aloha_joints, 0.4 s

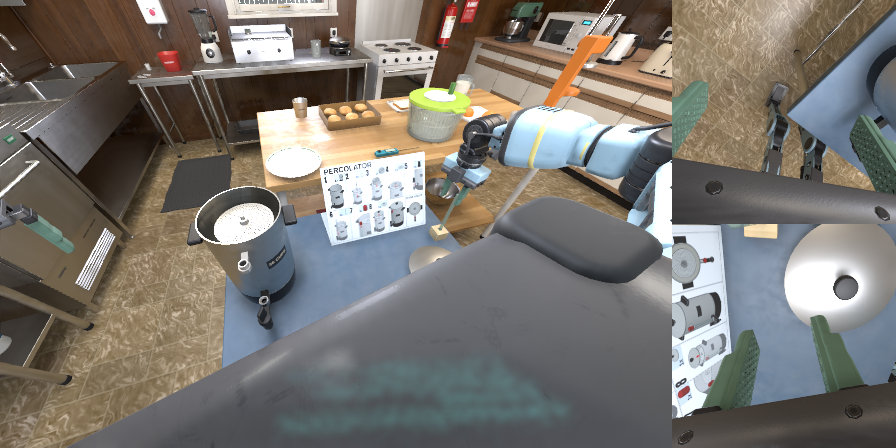R joints 114 78 -121 80 -84 74 -95, 403 -598 261, 0 0 -100, -99 -10 -1, 41. L joints 118 51 -105 90 -77 91 -125, 485 331 411, -1 0 -100, 31 -95 0, 110. Torso joints 514. Base. Head -27 47. Camera 87 -36 718, 60 -30 -74, -45 -89 0
[2.065, 0.899, -1.831, 1.574, -1.344, 1.596, -2.182, 1.00, 1.984, 1.354, -2.115, 1.394, -1.459, 1.300, -1.664, 0.37, 0.514, 0.000, 0.000, 0.000, -0.467, 0.828]

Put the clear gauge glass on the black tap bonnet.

[2.065, 0.899, -1.831, 1.574, -1.344, 1.596, -2.183, 1.00, 1.880, 1.271, -2.083, 1.047, -1.346, 1.284, -1.826, 0.37, 0.514, 0.000, 0.000, 0.000, -0.467, 0.828]
